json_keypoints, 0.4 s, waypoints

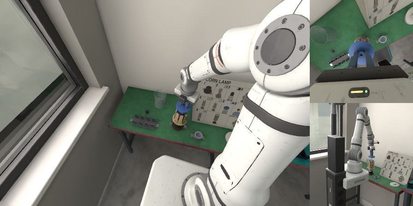R 432 146 992, 11 -4 -99, -36 -93 0, 21. Base. Camera -6 172 1547, 58 18 -80, 30 -95 0
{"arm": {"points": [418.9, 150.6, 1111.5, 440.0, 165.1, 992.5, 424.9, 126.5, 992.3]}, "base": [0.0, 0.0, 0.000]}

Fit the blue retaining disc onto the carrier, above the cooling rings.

{"arm": {"points": [418.5, 150.5, 1107.5, 436.2, 155.1, 988.4, 428.7, 136.5, 988.3]}, "base": [0.0, -0.1, 0.001]}
